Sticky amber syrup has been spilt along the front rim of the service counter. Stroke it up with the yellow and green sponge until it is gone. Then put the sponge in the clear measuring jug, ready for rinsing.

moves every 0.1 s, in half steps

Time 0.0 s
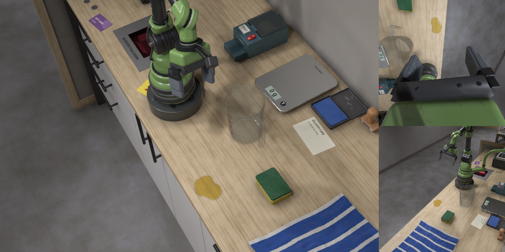C552 R469803515500593462428474436094

hold
R507506497499500497500
R516518493500498493500
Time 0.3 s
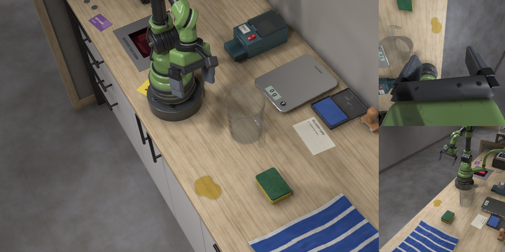C552 R469804515500593462428474436094

R533540485501496484500
R552564478502494475500
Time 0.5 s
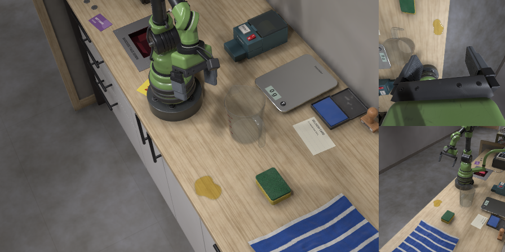C552 R471806514503593462428476435094

R567582472501494468500
R579594469501494465500
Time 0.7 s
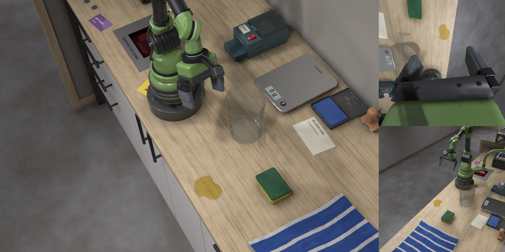C552 R476813512512592463427483434094

R582598467502496463500
R582600467503496464500
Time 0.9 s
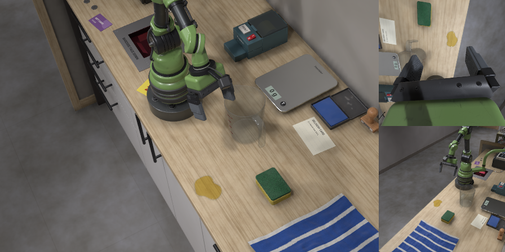C552 R483821509522591464427491432094

R580598467502496466500
R574594469501498472500
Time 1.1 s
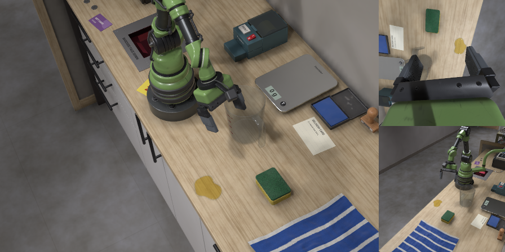C552 R490829506531589466427499431094

R566590470502502478500
R559588473502504482500
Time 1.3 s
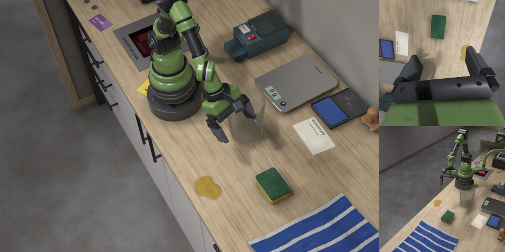C552 R496837504538586466427505431094

R556584474502504485500
R555582476500506488500
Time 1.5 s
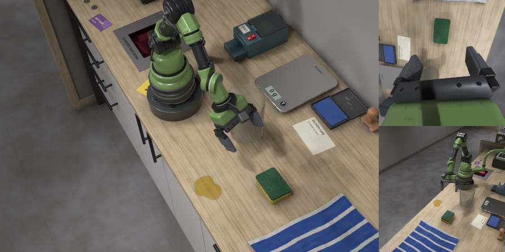C552 R501844502541585467427509433094

R553582476498506492500
R549582479497508493500
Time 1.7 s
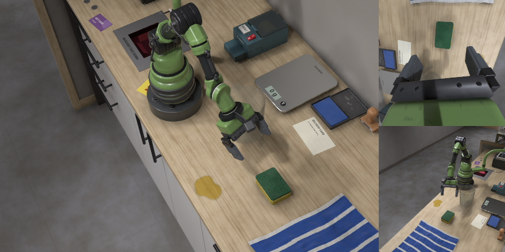C552 R505851500543584466426511434094

R543582480498508496500
R541582481497510498500
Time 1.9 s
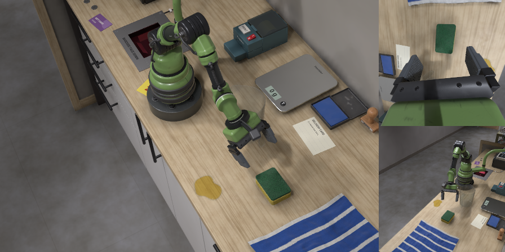C552 R509858498543583464424512436094

R537584483494510501500
R529574488493510503500
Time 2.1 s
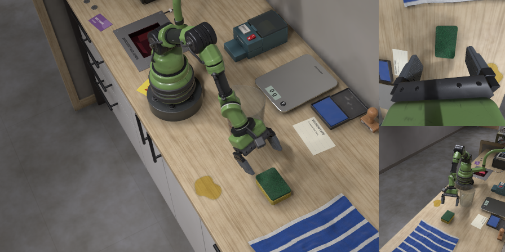C552 R512865497542583462422511438094

R517556492
R509534496496504502500
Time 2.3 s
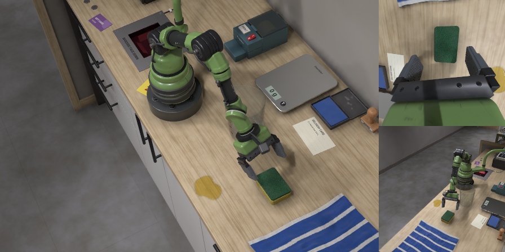C552 R514871496540582460421509440094

R504516498
hold
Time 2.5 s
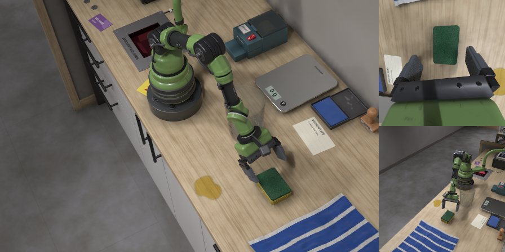C552 R514873496539582459420508440094

hold
hold
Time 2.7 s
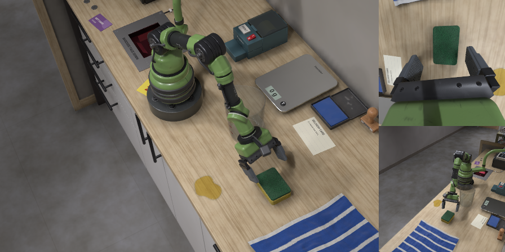C552 R514873496539582459420508440094

R503514499502500501500
R503530499504498500500
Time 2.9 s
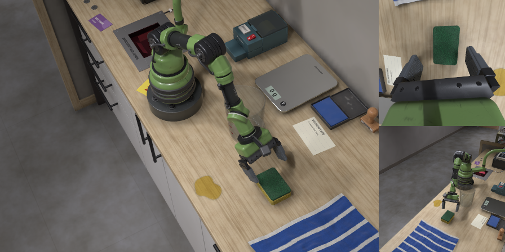C552 R515873496539582459420508440094

R506550499505498503500
R506558499505498503500
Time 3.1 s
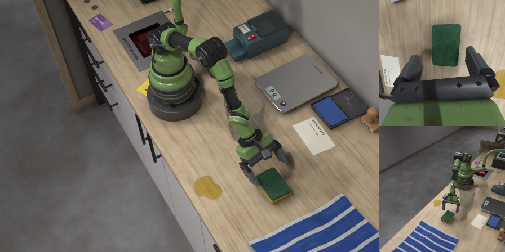C552 R515877496539583461421509440094

R506552499502500504500
R504538500500502504500
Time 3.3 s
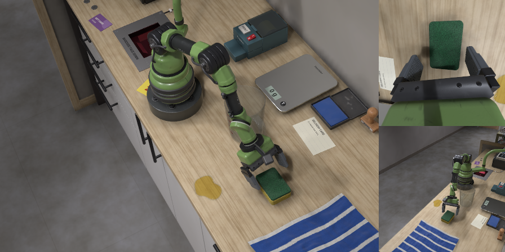C552 R515882495538584462421509440094

R502520501
hold
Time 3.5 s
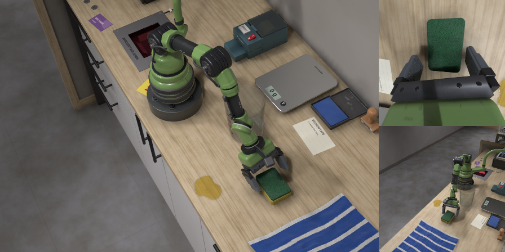C552 R516884496537584461420507440094

hold
hold
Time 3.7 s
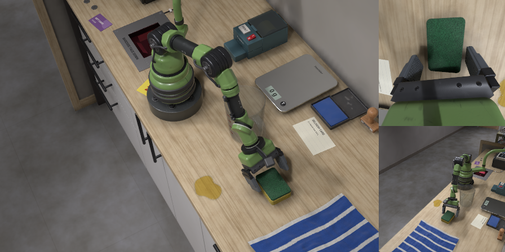C552 R516884496537584461420507440094

hold
R500500500500500500460
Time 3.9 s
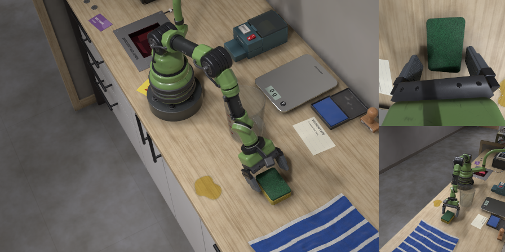C552 R516884496537584461420507440094

R500500500500500500460
R500500500500500500461
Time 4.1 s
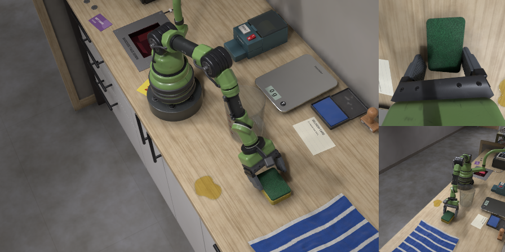C552 R516884496537584461420507440067

hold
hold
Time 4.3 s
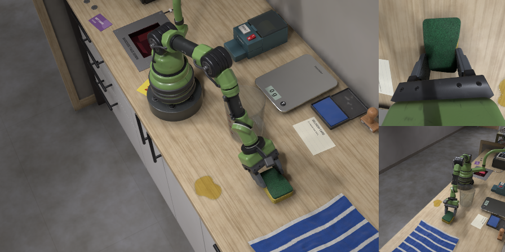C552 R516884496537584461420507440055

hold
hold
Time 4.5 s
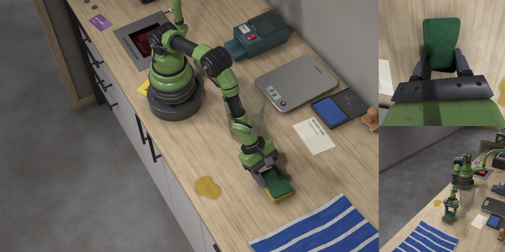C552 R516884496537584461420507440051

hold
R502494497
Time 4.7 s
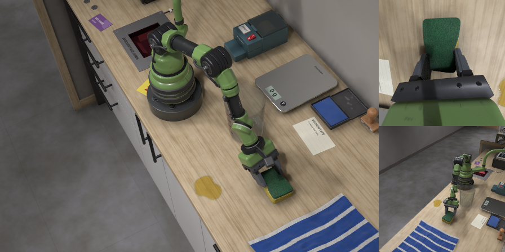C552 R516884496537584461420507440051

R501482494498502499500
R493460489498506496500
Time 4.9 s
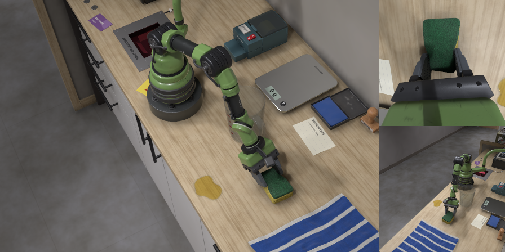C552 R516883495537584461420507441050

R471436486499514494500
R439434492500520493500
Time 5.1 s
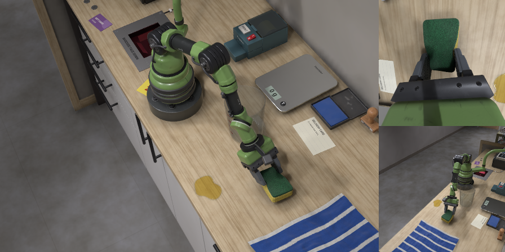C552 R514879494537583459418508443050

R402454505503526495500
R376480517504528498500
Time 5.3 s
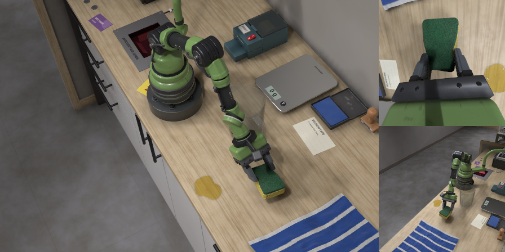C552 R508874494536583457415510449050

R360498523504530500500
R356506526503532502500
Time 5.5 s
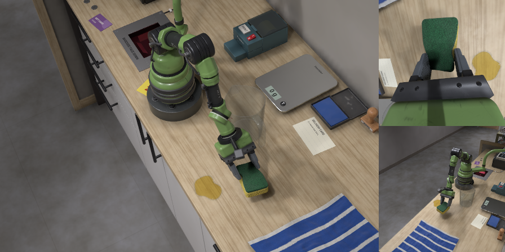C552 R496873496532583455411511456050

R356510526502532504500
R374510525502530504500
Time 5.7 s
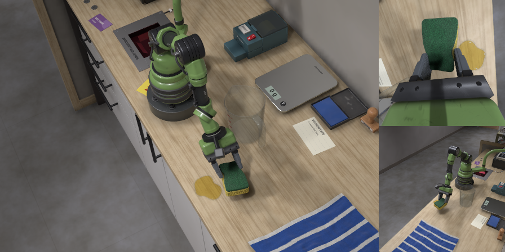C552 R484874498528584453407511465050

R400510520502524504500
R432508514501516503500
